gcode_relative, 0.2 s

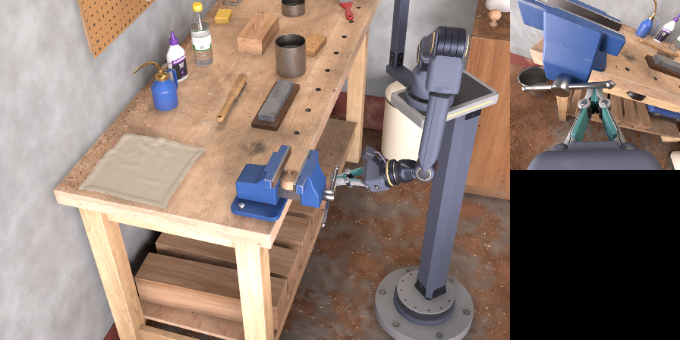R 476 115 56, 67 -65 -36, -57 -76 32, 0. Camera 1144 1165 1119, -30 -71 -64, -90 43 -6

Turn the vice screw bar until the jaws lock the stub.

G91 G1 X21.6 Y21.1 Z28.4 A0.0 B0.0 C0.0 S0.1
